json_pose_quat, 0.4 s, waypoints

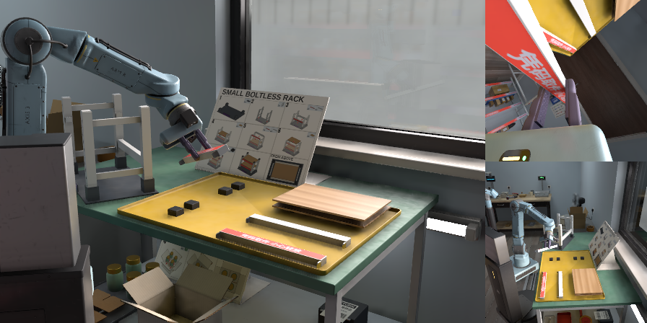R 69 -406 196, -56 -50 -66, 34 -87 37, 25. Base. Camera -1157 -288 492, 95 -16 -26, -17 -99 0
{"arm": {"position": [0.069, -0.406, 0.196], "rotation": [0.239, 0.907, 0.099, -0.333], "gripper": 0.025}, "base": [0.000, 0.000, 0.000]}

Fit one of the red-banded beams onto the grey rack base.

{"arm": {"position": [0.142, -0.308, 0.272], "rotation": [0.351, 0.866, 0.012, -0.357], "gripper": 0.015}}
